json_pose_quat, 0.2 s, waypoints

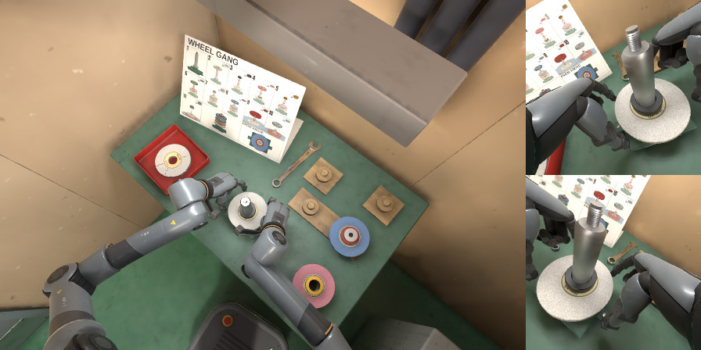R 538 144 63, -4 23 -97, 99 10 -2, 55, tips 8 -4 122, 28 90 125, 6 45 63, -14 43 56. L 533 271 64, -5 -22 -97, -100 7 4, 51, tips 16 0 124, 28 -92 125, 6 -44 71, -13 -40 65. Base. Camera 351 18 1076, 28 20 -94, 53 -85 -2
{"right": {"position": [0.538, 0.144, 0.063], "rotation": [0.093, -0.666, -0.736, -0.072], "gripper": 0.055, "thumb": [0.008, -0.004, 0.122], "index": [0.028, 0.090, 0.125], "middle": [0.006, 0.045, 0.063], "ring": [-0.014, 0.043, 0.056]}, "left": {"position": [0.533, 0.271, 0.064], "rotation": [0.095, 0.681, -0.724, 0.062], "gripper": 0.051, "thumb": [0.016, 0.000, 0.124], "index": [0.028, -0.092, 0.125], "middle": [0.006, -0.044, 0.071], "ring": [-0.013, -0.040, 0.065]}, "base": [0.000, 0.000, 0.000]}

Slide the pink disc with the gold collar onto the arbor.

{"right": {"position": [0.538, 0.141, 0.063], "rotation": [0.094, -0.666, -0.736, -0.071], "gripper": 0.056, "thumb": [0.012, -0.003, 0.123], "index": [0.028, 0.094, 0.125], "middle": [0.006, 0.044, 0.068], "ring": [-0.014, 0.042, 0.061]}, "left": {"position": [0.533, 0.273, 0.064], "rotation": [0.095, 0.680, -0.724, 0.061], "gripper": 0.054, "thumb": [0.017, 0.001, 0.124], "index": [0.027, -0.093, 0.125], "middle": [0.006, -0.044, 0.075], "ring": [-0.014, -0.041, 0.066]}}
